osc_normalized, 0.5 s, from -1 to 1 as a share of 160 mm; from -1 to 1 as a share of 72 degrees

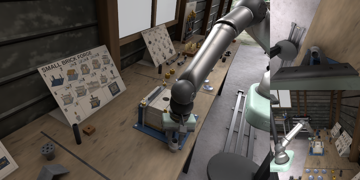R 366 500 52, 0 0 -100, 87 49 0, 29. Base. Camera 260 964 556, 45 -73 -52, -85 -52 0

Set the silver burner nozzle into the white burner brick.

[0.000, -0.003, 0.158, 0.000, 0.000, 0.000, 0.99, 0.000, 0.000, 0.000]
